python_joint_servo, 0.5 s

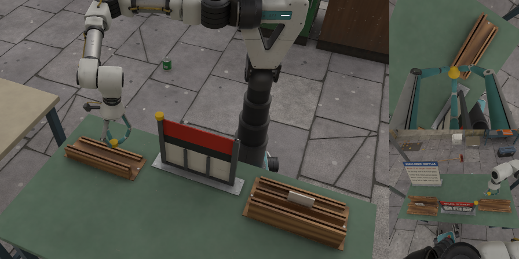R joints 84 102 -95 106 -100 78 27, 328 -571 202, 3 -14 -99, -93 35 -7, 27, tips 0 -19 199, 17 10 200, -18 11 199. Torso joints 425. Base. Camera 1214 -247 1223, -68 -2 -73, -3 100 0
arm.servo_j([1.468, 1.774, -1.652, 1.853, -1.751, 1.369, 0.477])
arm.gripper.move(0.027)
arm.move_thumb(0.000, -0.019, 0.199)
arm.move_index(0.017, 0.010, 0.200)
arm.move_middle(-0.018, 0.011, 0.199)
torso.move(0.425)
base.move(0.000, 0.000, 0.000)

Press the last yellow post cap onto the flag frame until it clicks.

arm.servo_j([1.471, 1.625, -1.526, 2.112, -1.730, 1.557, 0.859])
arm.gripper.move(0.012)
arm.move_thumb(0.000, -0.011, 0.197)
arm.move_index(0.004, 0.002, 0.195)
arm.move_middle(-0.006, 0.004, 0.195)
